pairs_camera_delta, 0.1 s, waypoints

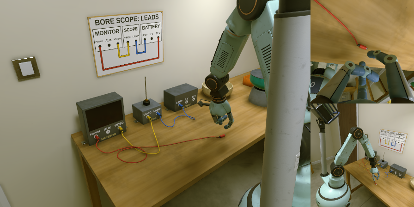R 311 103 996, 25 80 55, 85 -45 27, 31, tips 0 28 103, 20 12 147, -16 10 147. Base. Camera 629, -3 -89 -45

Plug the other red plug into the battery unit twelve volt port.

position x=-3 y=+13 z=+7 rotation rx=+0.5 ry=+0.0 rz=+0.1 grip=+1 thumb thumb_x=+0 thumb_y=+0 thumb_z=+0 index index_x=-1 index_y=+0 index_z=+0 middle middle_x=+0 middle_y=+0 middle_z=+0 | base forward=-1 left=+0 turn_left=+0.0
